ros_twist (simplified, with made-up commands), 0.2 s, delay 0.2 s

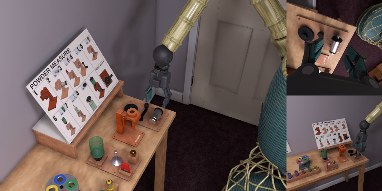R 652 1 104, 4 18 -98, -98 20 0, 73. Base. Camera 415 1183 1320, 18 -69 -70, -97 -25 0

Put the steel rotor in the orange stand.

twist: {linear: {x: -0.007, y: -0.001, z: -0.119}, angular: {x: -0.14, y: 0.03, z: 0.00}}
gripper: {position: 0.052}
cmd_vel: {linear: {x: 0.000, y: 0.000}, angular: {z: 0.00}}
